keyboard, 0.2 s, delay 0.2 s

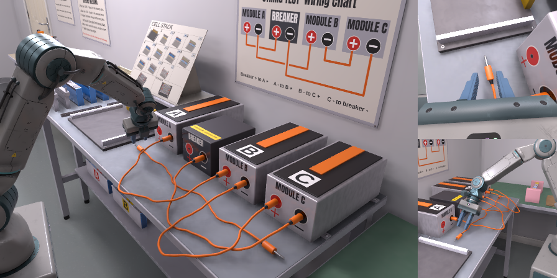R -254 536 1130, -22 82 53, 88 -8 47, 34. Camera 1451, 0 43 90, 100 0 0

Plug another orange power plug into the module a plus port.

> f17 w4
